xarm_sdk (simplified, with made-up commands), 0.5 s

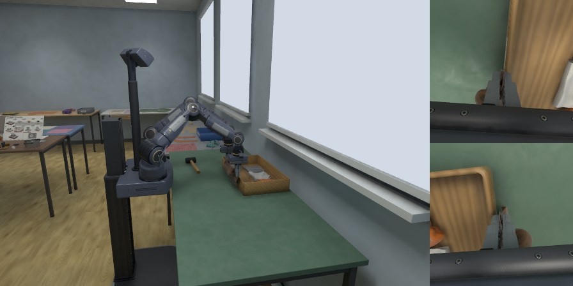R 560 -165 113, 0 0 -100, -100 -2 0, 3. L 561 71 113, -1 0 -100, 100 2 -1, 4. Base. Camera 140 -1586 688, 19 95 -25, 98 -19 0
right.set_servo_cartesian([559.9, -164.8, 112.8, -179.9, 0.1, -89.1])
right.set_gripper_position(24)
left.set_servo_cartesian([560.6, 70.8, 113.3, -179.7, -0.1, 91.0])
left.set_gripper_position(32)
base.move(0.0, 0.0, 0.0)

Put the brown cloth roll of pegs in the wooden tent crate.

right.set_servo_cartesian([589.6, -164.8, 113.1, -180.0, 0.1, -88.6])
right.set_gripper_position(0)
left.set_servo_cartesian([585.8, 70.4, 113.3, -180.1, -0.2, 91.5])
left.set_gripper_position(0)
base.move(-0.2, 0.1, 0.0)
